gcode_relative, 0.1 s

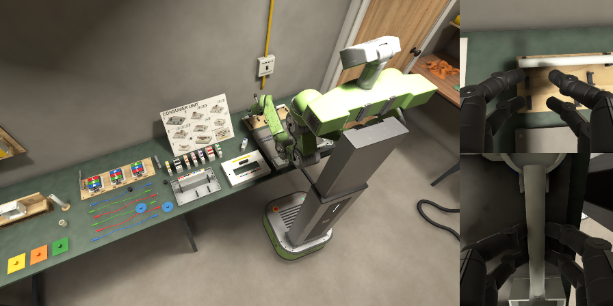R 206 56 888, -1 -1 -100, -100 -7 1, 14, tips 18 -15 146, 18 15 146, -18 15 146, -18 -15 146. L 560 194 980, 56 -1 -83, -1 -100 0, 26, tips 19 21 146, 18 -21 146, -18 -21 146, -18 21 147. Base. Camera -531 752 2161, 56 -20 -80, -34 -94 -1

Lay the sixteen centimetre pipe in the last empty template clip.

T1 G91 G1 X-0.2 Y-0.5 Z-1.4 A0.0 B0.0 C0.0 S0.0
T1 M100 (thumb) 0.0 -5.0 2.0
T1 M100 (index) 0.0 7.0 3.0
T1 M100 (middle) 0.0 8.0 4.0
T1 M100 (ring) 0.0 -7.0 3.0
